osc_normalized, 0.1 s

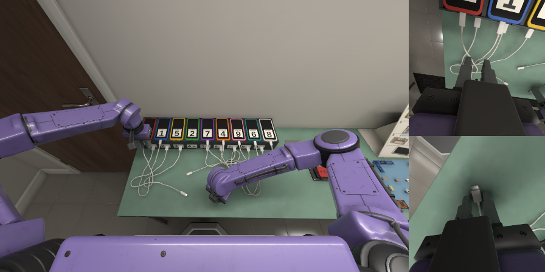R 292 -57 821, 0 0 -100, 62 79 0, 25. L 481 263 952, -1 0 -100, -1 -100 0, 22. Base. Head 0 55. Camera 122 0 1537, 57 0 -82, 0 -100 0

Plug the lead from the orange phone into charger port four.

[0.000, 0.000, 0.000, 0.000, 0.000, 0.000, 0.47, 0.000, 0.000, 0.000, 0.000, 0.000, 0.000, 0.53, 0.000, 0.000, 0.000, 0.000, 0.000]
